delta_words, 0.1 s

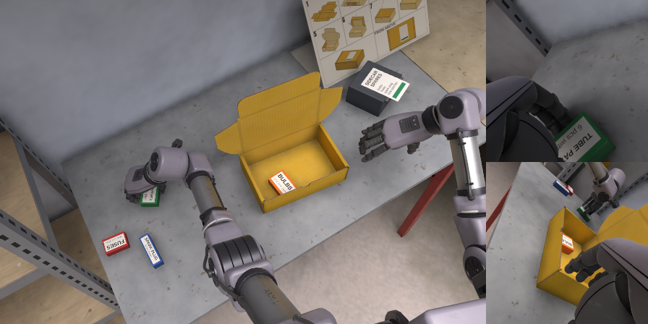R 285 910 536, -11 98 16, -99 -9 -10, 96, tips 15 -13 123, 26 106 124, 5 106 125, -16 106 122, -39 99 105. L -339 1009 512, 0 100 0, 98 0 -19, 45, tips 15 -15 125, 23 -76 126, 5 -73 125, -13 -70 122, -33 -70 110. Base. Camera 1028, -7 86 50, 100 8 0

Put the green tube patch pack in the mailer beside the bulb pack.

Rt500500500i500500500m500500500r500500500l499503498 L right 0 close 15t500490499i500506500m500503499r500501500l500501500 B500500500
